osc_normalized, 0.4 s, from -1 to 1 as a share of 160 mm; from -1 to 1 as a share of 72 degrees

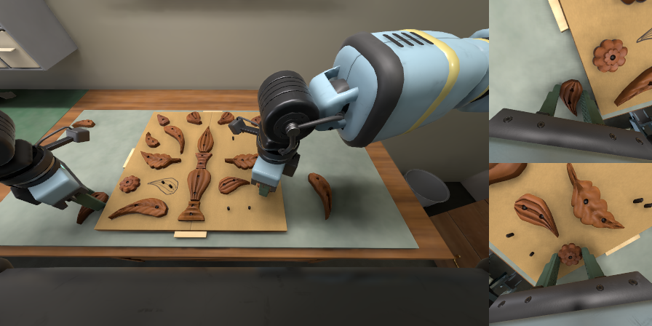R 402 -54 43, 0 0 -100, 92 -38 0, 42. L 367 354 28, 0 0 -100, -60 -80 0, 38. Base. Head 0 55. Camera 218 0 387, 57 0 -82, 0 -100 0

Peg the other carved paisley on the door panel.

[-0.002, 0.002, -0.002, 0.000, 0.000, 0.000, 0.41, -0.002, -0.002, -0.002, 0.000, -0.002, 0.000, 0.49, 0.000, 0.000, 0.000, 0.000, 0.000]
